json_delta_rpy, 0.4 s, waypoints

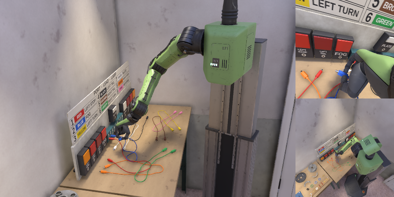R 235 -500 94, 28 5 -96, -5 -100 -7, 1, tips 18 34 106, 20 56 108, 7 45 63, -10 43 56. Base. Camera 1180 396 877, -74 -55 -39, -58 81 -4

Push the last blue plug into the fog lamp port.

{"arm": {"position": {"x": 0.2, "y": -9.9, "z": -18.0}, "rotation": {"roll": -2.6, "pitch": -0.4, "yaw": -31.5}, "grip": 0.00, "thumb": {"thumb_x": 0.8, "thumb_y": 12.4, "thumb_z": -6.4}, "index": {"index_x": 1.7, "index_y": -13.1, "index_z": -10.2}, "middle": {"middle_x": 0.0, "middle_y": 0.0, "middle_z": 0.1}, "ring": {"ring_x": 0.0, "ring_y": 0.0, "ring_z": -0.1}}, "base": {"forward": 0.1, "left": 0.0, "turn_left": 0.0}}
